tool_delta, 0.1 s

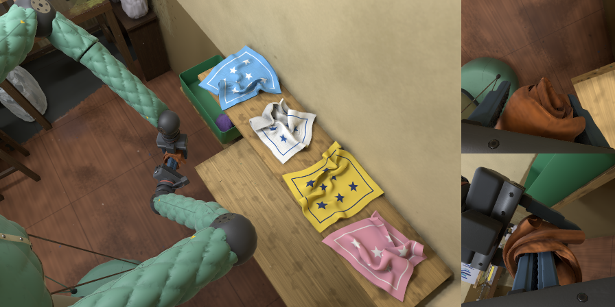R -245 1187 561, 9 19 98, 64 74 -21, 3. L -244 1219 584, -1 99 -14, 100 0 -9, 70. Base. Camera 2079, -2 90 43, 100 2 0

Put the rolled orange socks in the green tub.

R500500500500500500497 L500501500500500500495 B500500500
